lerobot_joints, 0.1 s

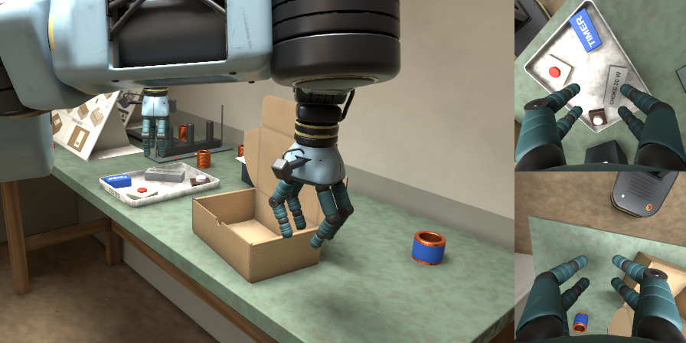R joints 107 53 -116 113 94 -74 -53, 438 -210 146, 0 0 -100, -34 94 0, 32, tips 19 -24 131, 19 24 131, -19 24 131, -19 -24 131. L joints 51 74 -58 94 -100 85 77, 454 431 104, 0 0 -100, 50 87 -1, 54, tips 19 35 131, 19 -35 131, -19 -35 131, -19 35 131. Torso joints 758. Base. Camera 12 -720 454, 52 79 -32, 84 -53 4
{"right_j1.pos": 106.5, "right_j2.pos": 53.3, "right_j3.pos": -116.2, "right_j4.pos": 112.9, "right_j5.pos": 94.0, "right_j6.pos": -74.3, "right_j7.pos": -53.3, "right_grip.pos": 29, "right_thumb_x.pos": 18.6, "right_thumb_y.pos": -24.2, "right_thumb_z.pos": 131.3, "right_index_x.pos": 18.6, "right_index_y.pos": 24.3, "right_index_z.pos": 131.4, "right_middle_x.pos": -18.6, "right_middle_y.pos": 24.1, "right_middle_z.pos": 131.1, "right_ring_x.pos": -18.6, "right_ring_y.pos": -24.2, "right_ring_z.pos": 131.2, "left_j1.pos": 51.1, "left_j2.pos": 74.5, "left_j3.pos": -58.1, "left_j4.pos": 93.9, "left_j5.pos": -99.9, "left_j6.pos": 84.8, "left_j7.pos": 77.1, "left_grip.pos": 48, "left_thumb_x.pos": 18.5, "left_thumb_y.pos": 34.7, "left_thumb_z.pos": 131.0, "left_index_x.pos": 18.6, "left_index_y.pos": -35.2, "left_index_z.pos": 131.4, "left_middle_x.pos": -18.6, "left_middle_y.pos": -34.7, "left_middle_z.pos": 131.1, "left_ring_x.pos": -18.6, "left_ring_y.pos": 34.8, "left_ring_z.pos": 131.3, "t1.pos": 758.3, "forward.pos": 0.0, "left.pos": 0.0, "turn_left.pos": 0.0}

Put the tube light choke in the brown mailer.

{"right_j1.pos": 106.6, "right_j2.pos": 53.5, "right_j3.pos": -116.2, "right_j4.pos": 113.1, "right_j5.pos": 93.9, "right_j6.pos": -74.4, "right_j7.pos": -53.2, "right_grip.pos": 29, "right_thumb_x.pos": 18.6, "right_thumb_y.pos": -24.1, "right_thumb_z.pos": 131.4, "right_index_x.pos": 18.6, "right_index_y.pos": 24.2, "right_index_z.pos": 131.5, "right_middle_x.pos": -18.6, "right_middle_y.pos": 24.1, "right_middle_z.pos": 131.2, "right_ring_x.pos": -18.6, "right_ring_y.pos": -24.3, "right_ring_z.pos": 131.3, "left_j1.pos": 51.0, "left_j2.pos": 67.2, "left_j3.pos": -59.4, "left_j4.pos": 81.4, "left_j5.pos": -103.0, "left_j6.pos": 81.6, "left_j7.pos": 64.1, "left_grip.pos": 49, "left_thumb_x.pos": 18.5, "left_thumb_y.pos": 34.5, "left_thumb_z.pos": 131.0, "left_index_x.pos": 18.6, "left_index_y.pos": -35.5, "left_index_z.pos": 131.4, "left_middle_x.pos": -18.6, "left_middle_y.pos": -34.4, "left_middle_z.pos": 131.1, "left_ring_x.pos": -18.6, "left_ring_y.pos": 34.4, "left_ring_z.pos": 131.2, "t1.pos": 758.4, "forward.pos": 0.0, "left.pos": 0.0, "turn_left.pos": 0.0}
